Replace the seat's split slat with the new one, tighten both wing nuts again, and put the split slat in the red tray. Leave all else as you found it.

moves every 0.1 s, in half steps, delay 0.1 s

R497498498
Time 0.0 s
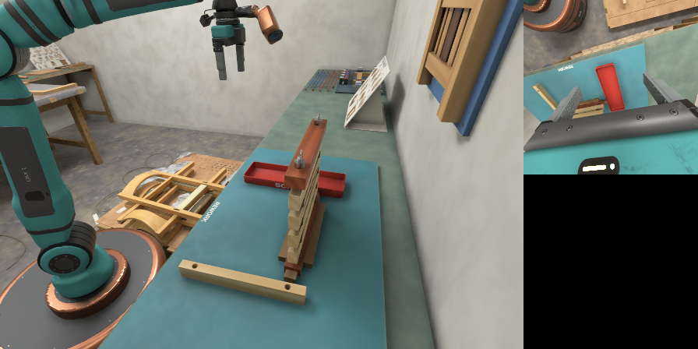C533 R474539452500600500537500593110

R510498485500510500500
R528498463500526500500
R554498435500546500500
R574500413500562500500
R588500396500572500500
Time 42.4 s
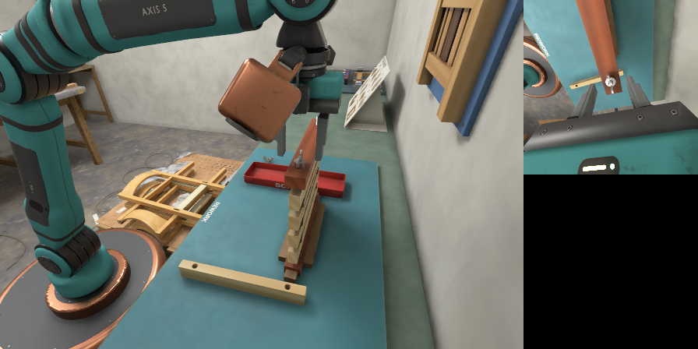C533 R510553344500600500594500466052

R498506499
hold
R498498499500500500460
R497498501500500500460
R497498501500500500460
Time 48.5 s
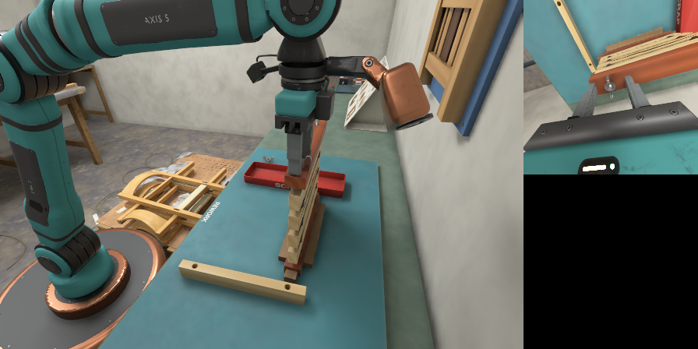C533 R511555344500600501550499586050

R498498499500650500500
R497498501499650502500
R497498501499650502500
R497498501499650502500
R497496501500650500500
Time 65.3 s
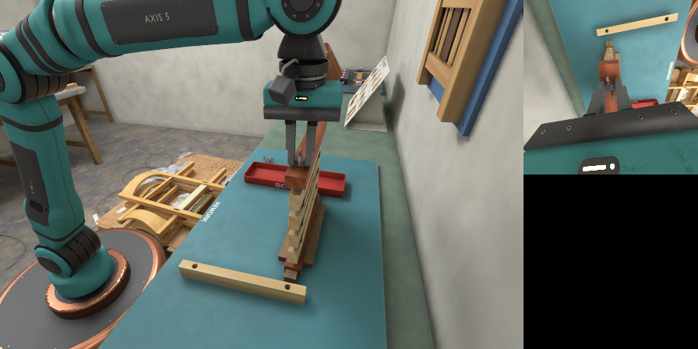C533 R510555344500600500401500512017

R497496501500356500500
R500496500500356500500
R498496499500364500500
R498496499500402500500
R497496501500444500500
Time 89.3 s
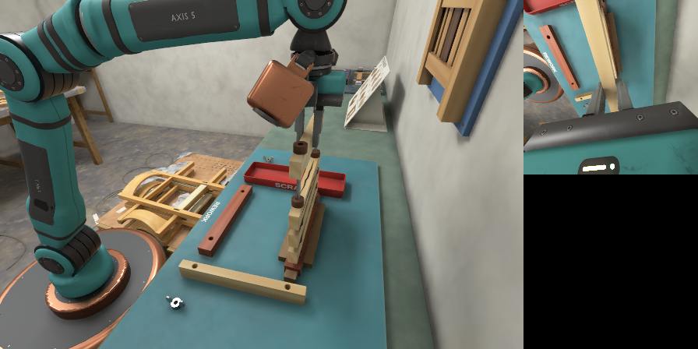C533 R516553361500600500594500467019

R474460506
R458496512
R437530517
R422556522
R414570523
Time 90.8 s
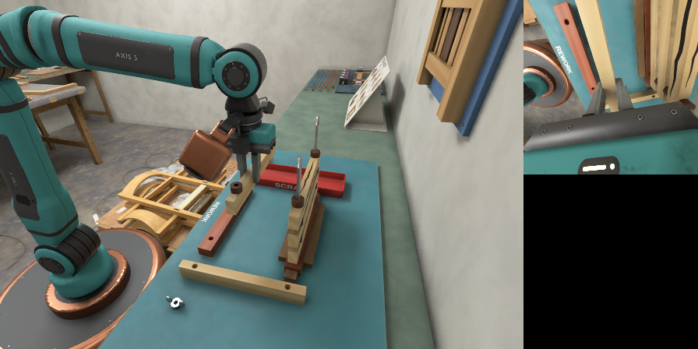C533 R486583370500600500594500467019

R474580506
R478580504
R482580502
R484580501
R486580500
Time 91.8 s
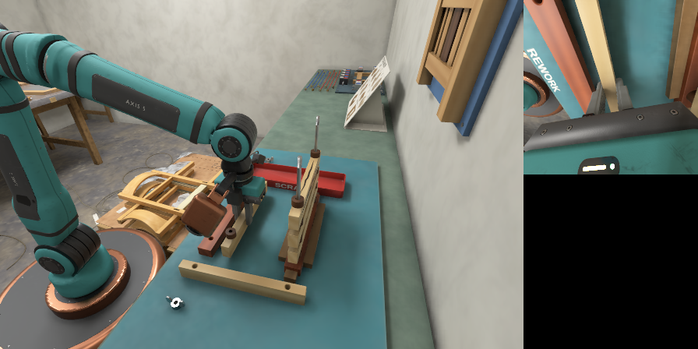C533 R480614371500600500594500467019

hold
hold
hold
R497498501500500500516
hold
hold
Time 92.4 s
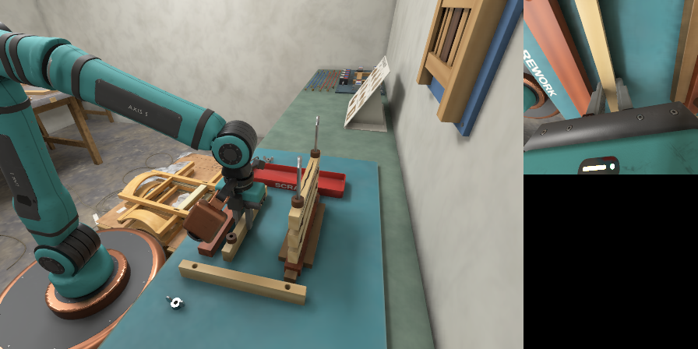C533 R480617371500600500594500467022

hold
R498492499
R498466499
R501434498
R515402496
R530384492
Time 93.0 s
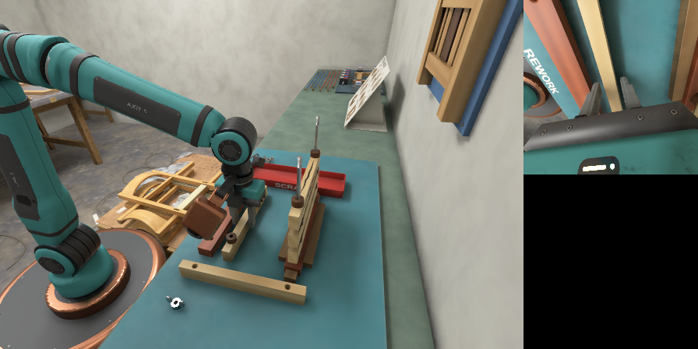C533 R480611371500600500594500467035

R548378487
R563378483500500500505
R574382480
R582388476
R590400475
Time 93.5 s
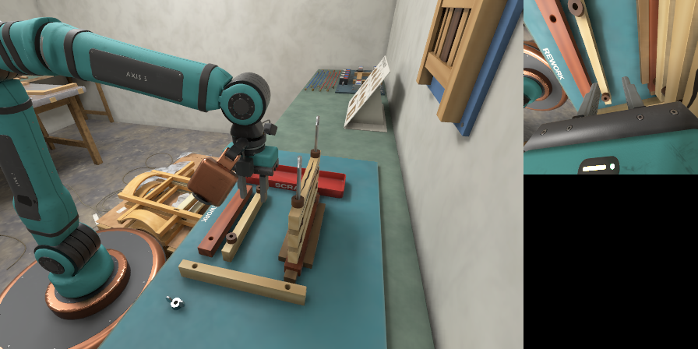C533 R491588368500600500594500467040

R597412472
R596432474
R590452475501500498500
R575470479
R558484482
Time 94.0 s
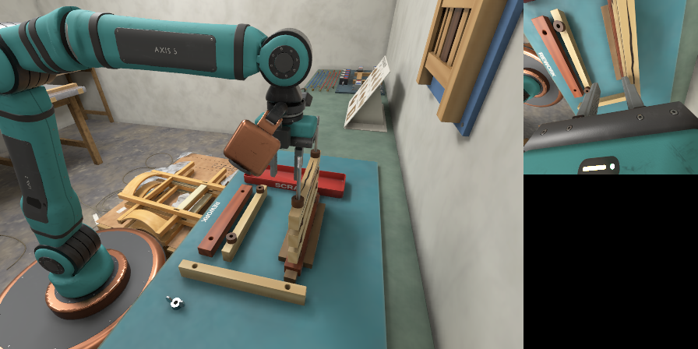C533 R508574363500600500594500467040

R538492487
R522496493
R509496497
hold
hold
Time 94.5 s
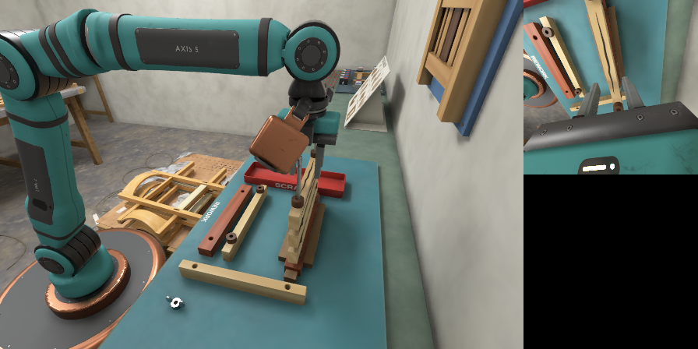C533 R516572361500600500594500467040

hold
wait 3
R497524501
R496548499
R497564498
R498558499
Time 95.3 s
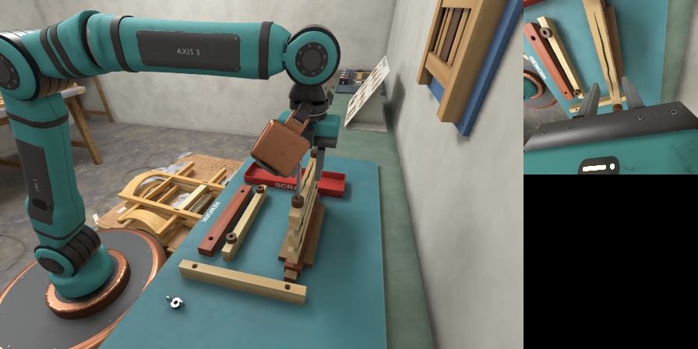C533 R516575361500600500594500467040

R498538499
R497520501
hold
hold
hold
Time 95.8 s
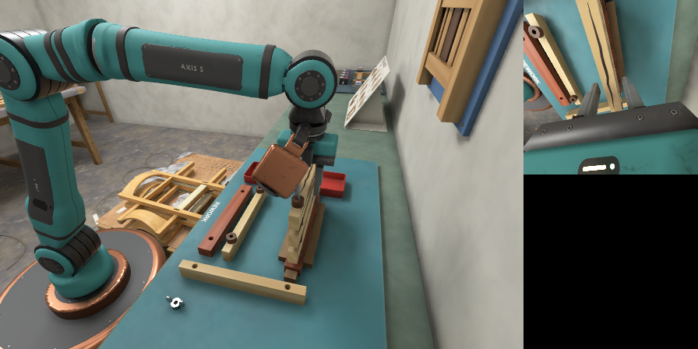C533 R516583361500600500594500467040

R498498499500500500460
hold
hold
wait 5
R497484501
R497466501
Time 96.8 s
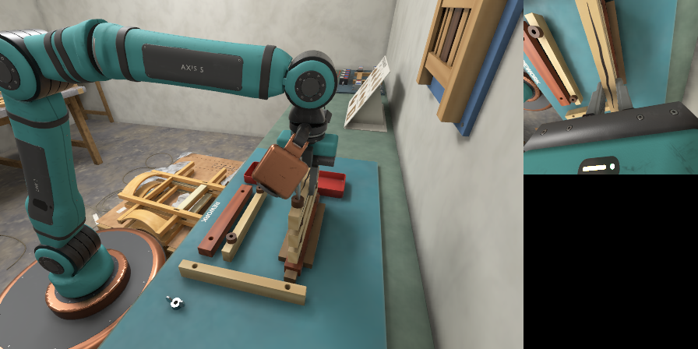C533 R516583361500600500594500467019

R497438501
R498414499
R498394499
R498384499
R497380501
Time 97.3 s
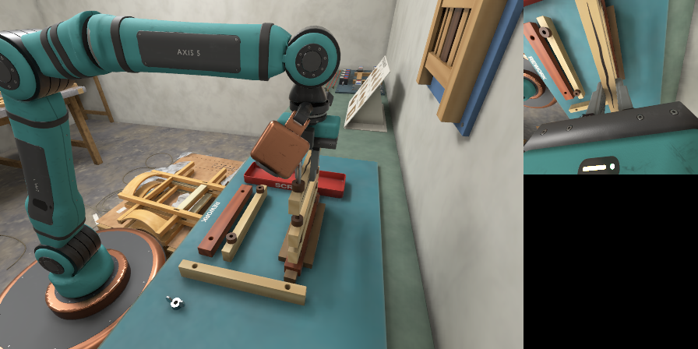C533 R516572361500600500594500467019

R497380501
R497390501
R496404499
R486434503
R474464506
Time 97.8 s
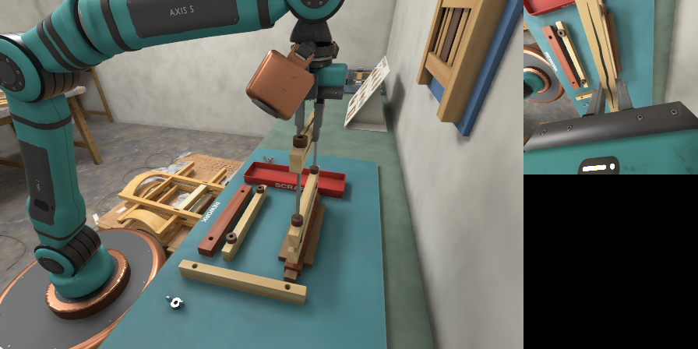C533 R516548361500600500594500467019

R453500512
R438528516
R424554518
R419566519
R423574520
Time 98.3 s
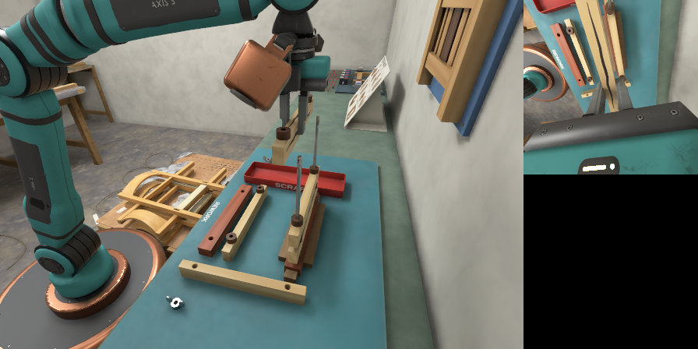C533 R507551364500600500594500467019

R430576517
R441578515
R449578511
R459576511
R466576508
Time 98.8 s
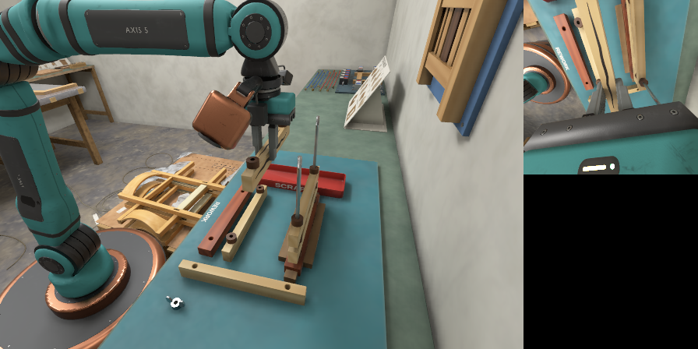C533 R494567367500600500594500467019

R474576506
R479576502
R484576501
R490578500
R496578499
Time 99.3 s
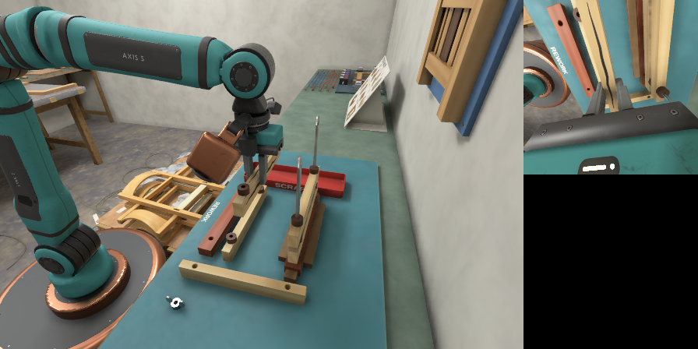C533 R490583368500600500594500467019

R501578498
R505576496
R508576496
R509576494
R509576494
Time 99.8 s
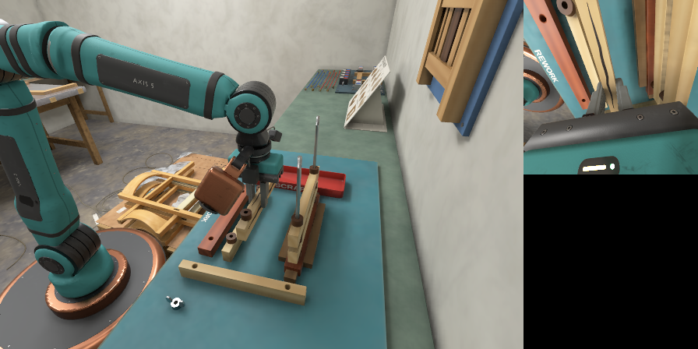C533 R491598367500600500594500467019

R506576495
R504572498
R501560498
R500546500
R498528499
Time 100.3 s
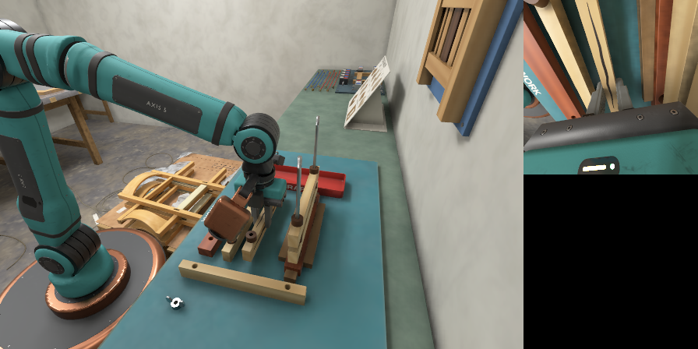C533 R492613367500600500594500467019

hold
hold
hold
R497498501500500500516
hold
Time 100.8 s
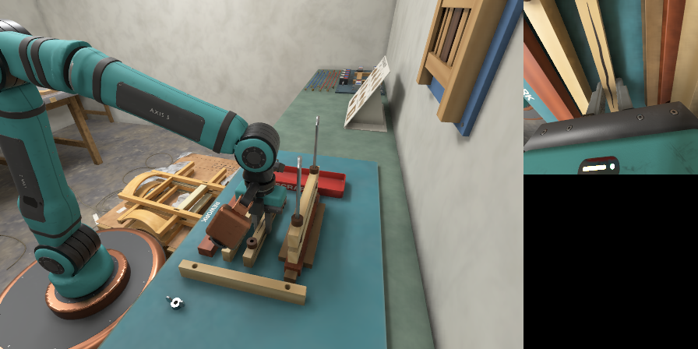C533 R492617366500600500594500467019

hold
hold
R500492500
R500468500
R498442496500494500500
R496428478500466500500
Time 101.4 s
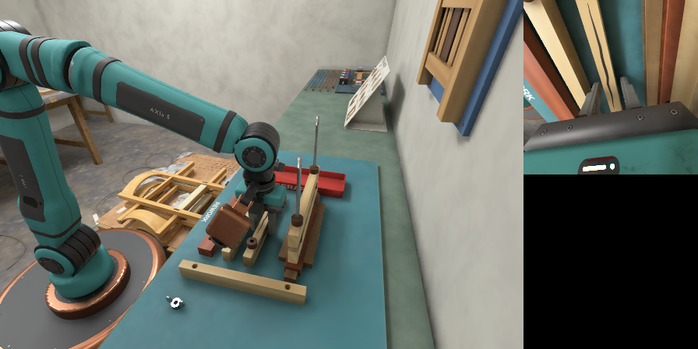C533 R492616367500600500594500467035

R492432456500434500500
R488450426500404500500
R485464405500386500505
R483472391500378500500
R480474387500376500500
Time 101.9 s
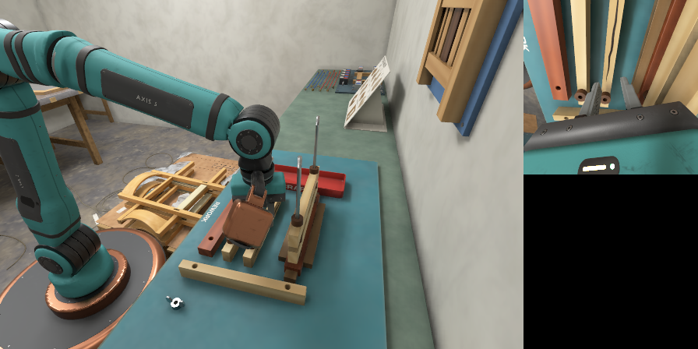C533 R491604357500600500600500510040

R483476391498380499500
R481476400498388499500
R485476412499402497500
R488476426500416500500
R489476442500432500500
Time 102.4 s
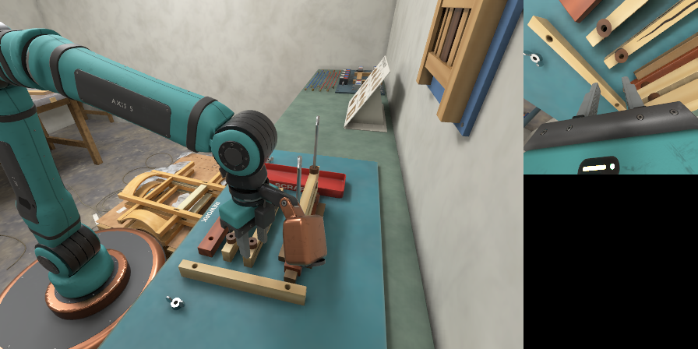C533 R488600336500600500562500578040

R492476456500446500500
R495478472500462500500
R496482485500474500500
hold
hold
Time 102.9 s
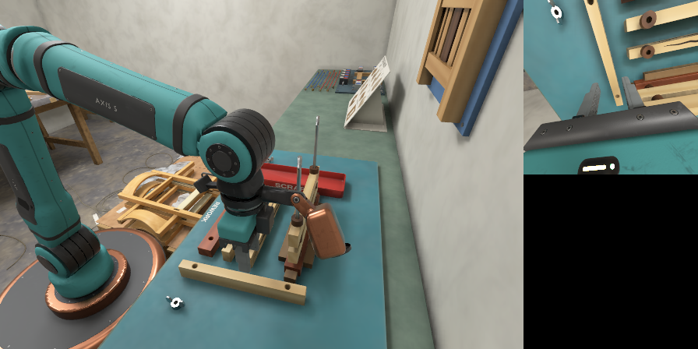C533 R486596328500600501530500596040

hold
hold
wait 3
R497526501
R498556503
R498588503498502499500
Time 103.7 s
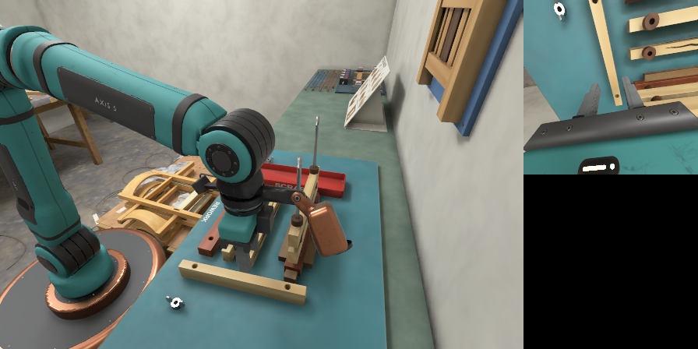C533 R486599327500600500527500596040

R498600503
R498590503
R496572502
R497546501
hold
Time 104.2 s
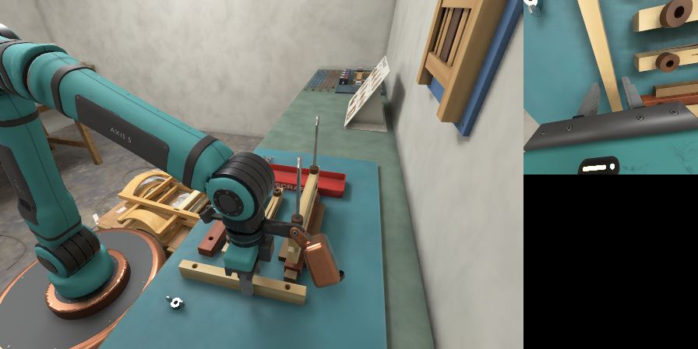C533 R486615328500600500528500596040

hold
R499500502
R499498502500500500460
hold
hold
